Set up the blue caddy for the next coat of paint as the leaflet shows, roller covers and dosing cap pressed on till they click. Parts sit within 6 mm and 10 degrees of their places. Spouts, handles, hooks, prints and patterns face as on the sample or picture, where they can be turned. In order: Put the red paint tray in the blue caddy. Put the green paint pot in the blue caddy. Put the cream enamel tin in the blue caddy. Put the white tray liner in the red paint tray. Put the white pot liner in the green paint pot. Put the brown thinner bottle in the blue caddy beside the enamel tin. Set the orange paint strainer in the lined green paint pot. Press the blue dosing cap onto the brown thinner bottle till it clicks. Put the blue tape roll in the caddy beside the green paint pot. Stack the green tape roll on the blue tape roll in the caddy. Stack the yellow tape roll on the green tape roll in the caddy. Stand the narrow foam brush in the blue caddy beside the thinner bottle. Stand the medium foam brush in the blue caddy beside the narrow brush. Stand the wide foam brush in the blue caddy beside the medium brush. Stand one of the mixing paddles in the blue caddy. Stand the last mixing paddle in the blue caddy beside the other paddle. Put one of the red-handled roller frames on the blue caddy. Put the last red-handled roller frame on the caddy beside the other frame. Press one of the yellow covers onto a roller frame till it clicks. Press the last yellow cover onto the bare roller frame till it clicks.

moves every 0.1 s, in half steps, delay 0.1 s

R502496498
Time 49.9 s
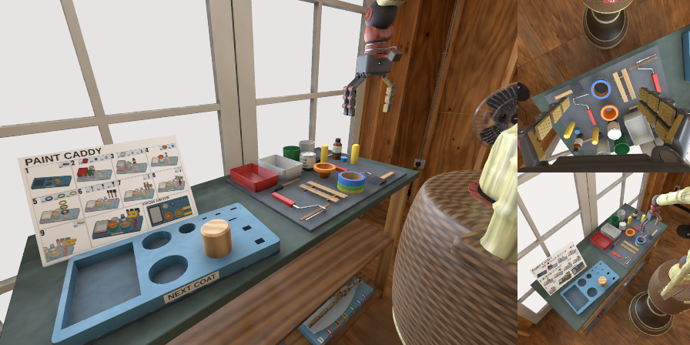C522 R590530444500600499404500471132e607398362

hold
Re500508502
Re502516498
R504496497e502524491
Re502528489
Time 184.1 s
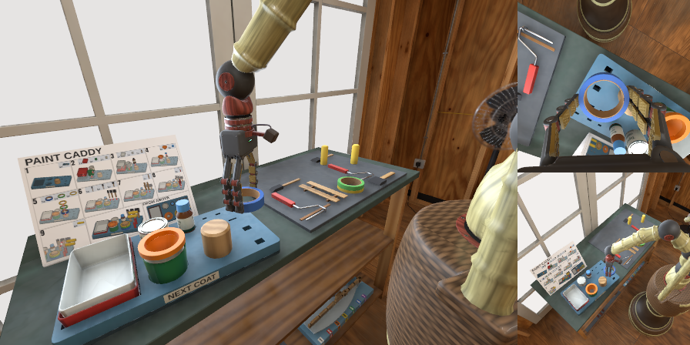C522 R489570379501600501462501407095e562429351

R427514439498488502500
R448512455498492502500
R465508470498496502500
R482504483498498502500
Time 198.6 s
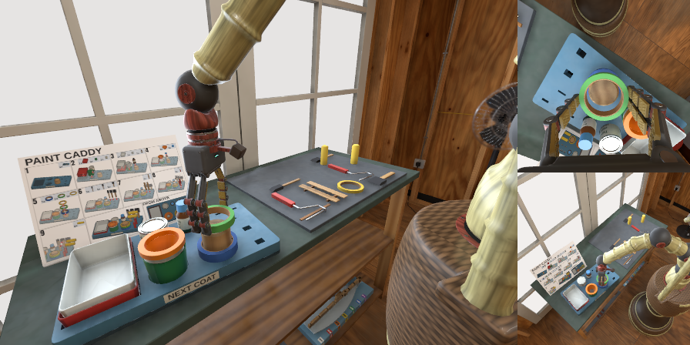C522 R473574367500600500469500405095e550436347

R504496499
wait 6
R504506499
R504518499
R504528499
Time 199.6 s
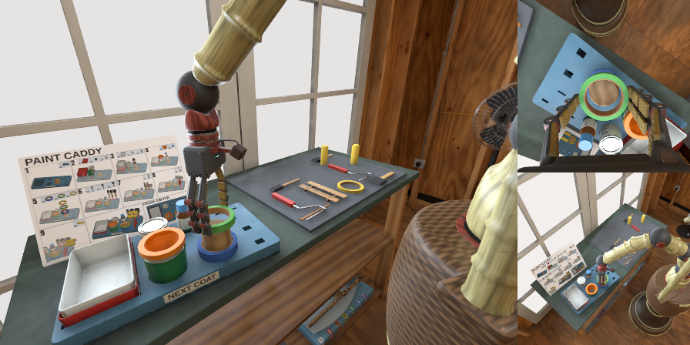C522 R473575367500600500469500405095e550436347

R502532498
R502542498
R504548497
R504540499
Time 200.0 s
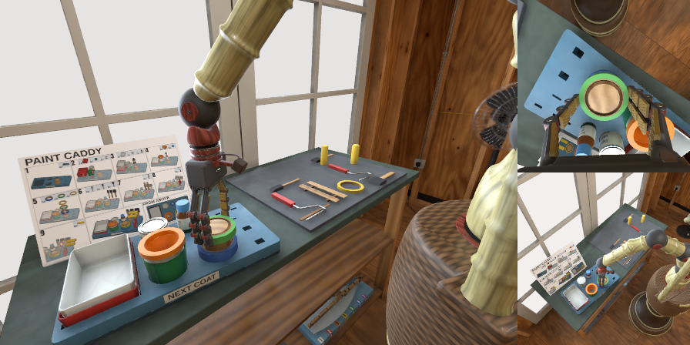C522 R473585367501600499469500405095e545441348

R502524500
R502510500
hold
hold
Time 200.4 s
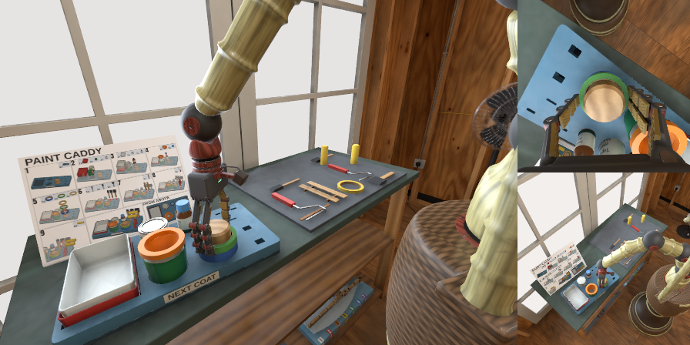C522 R473588367500600500469500405095e543443349

R504496497500500500517
hold
hold
hold
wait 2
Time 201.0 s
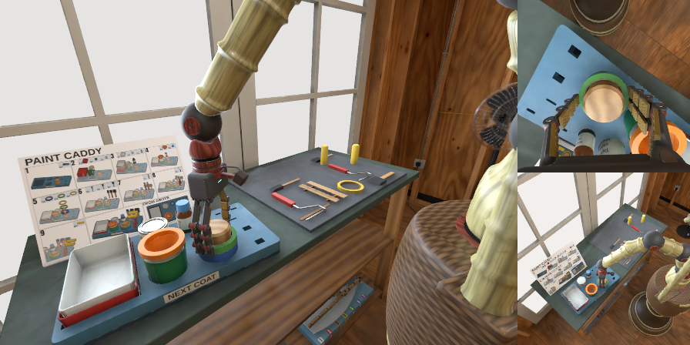C522 R473588367500600500469500405101e543443349

hold
hold
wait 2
R502482500
R504464499
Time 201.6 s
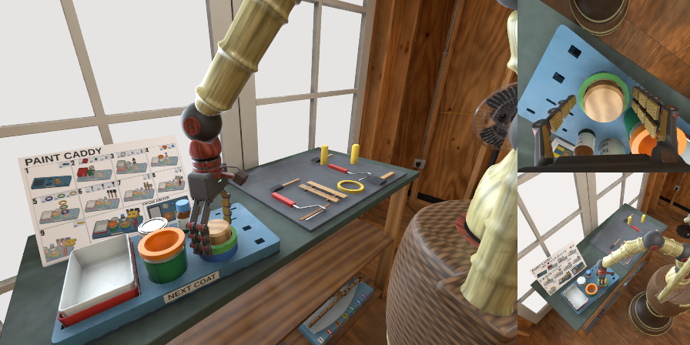C522 R473588367500600500469500405112e544442349

R504442501500502502500
R511432504500506500500
R531434522500514500500
R555448542500518500500
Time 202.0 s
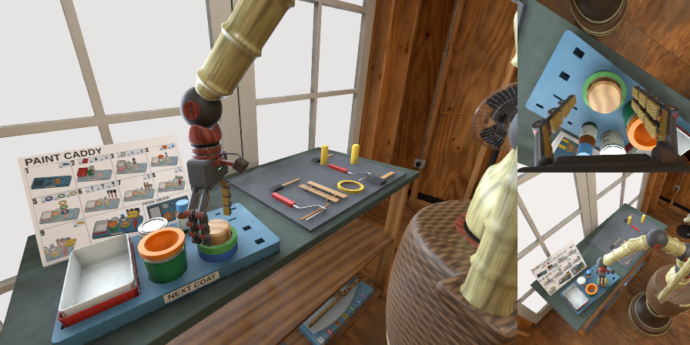C522 R474579368500600500467500406112e548438348

R580466562500522500500
R590476572500522500500
R595488575500520498500
R594494573502520498500
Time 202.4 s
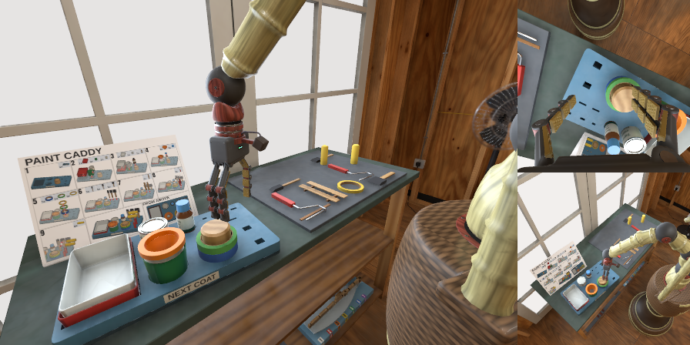C522 R489571380499600499453499412112e563429352

R594498573502520498500
R594498573502520500500
R595498575502518500500
R595498575502518498500
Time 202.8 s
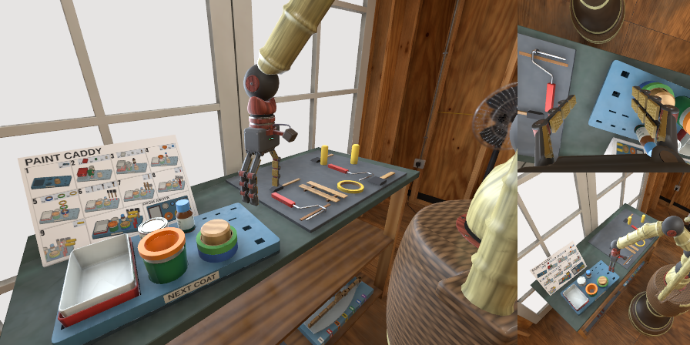C522 R508571395499600499441499419112e572426357

R597498574502520498500
R597498576502520498500
R597498574502520498500
R595498575502518498500
